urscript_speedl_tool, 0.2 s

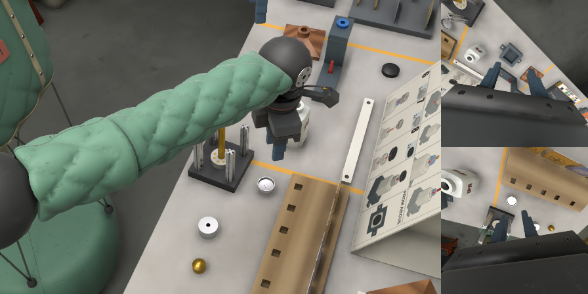R 102 920 734, 0 100 0, 22 0 -98, 30. L 76 832 1022, 0 100 0, -14 0 99, 56. Camera 1873, 0 78 62, 100 0 0

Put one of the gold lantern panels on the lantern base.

speedl(in_tool([0.082, 0.048, 0.005, -0.01, 0.03, -0.69]), a=5) # right
rq_move(186) # right
speedl(in_tool([0.000, 0.000, 0.000, 0.00, 0.00, 0.00]), a=5) # left
rq_move(124) # left
